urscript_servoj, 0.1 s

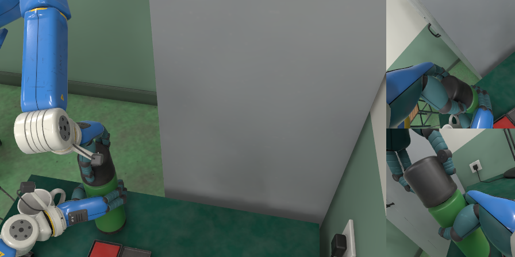R joints 16 63 -50 137 -14 -29 145, 443 -42 136, 18 93 -31, 98 -18 1, 50, tips 17 17 123, 22 82 124, 4 83 125. L joints 127 17 -101 90 118 -99 164, 443 -64 241, 0 0 -100, -19 -98 0, 67, tips 18 -5 124, 21 -87 125, 4 -87 126. Torso joints 542. Camera 659 -627 909, -1 71 -71, 100 2 0
servoj([0.2708, 1.0933, -0.8706, 2.3910, -0.2412, -0.5080, 2.5255]) # right
rq_move(122) # right
set_thumb([0.017, 0.017, 0.123]) # right
set_index([0.022, 0.082, 0.124]) # right
set_middle([0.004, 0.083, 0.125]) # right
servoj([2.2091, 0.2883, -1.7636, 1.5667, 2.0648, -1.7331, 2.8626]) # left
rq_move(77) # left
set_thumb([0.018, -0.005, 0.124]) # left
set_index([0.021, -0.087, 0.125]) # left
set_middle([0.004, -0.087, 0.126]) # left
set_torso([0.542])

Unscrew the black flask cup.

servoj([0.2809, 1.1010, -0.8749, 2.3874, -0.2295, -0.5037, 2.5245]) # right
rq_move(161) # right
set_thumb([0.022, 0.066, 0.103]) # right
set_index([0.021, 0.053, 0.119]) # right
set_middle([0.004, 0.061, 0.118]) # right
servoj([2.2131, 0.2895, -1.7657, 1.5791, 2.0554, -1.7228, 2.8469]) # left
rq_move(47) # left
set_thumb([0.017, 0.003, 0.123]) # left
set_index([0.020, -0.094, 0.125]) # left
set_middle([0.004, -0.095, 0.126]) # left
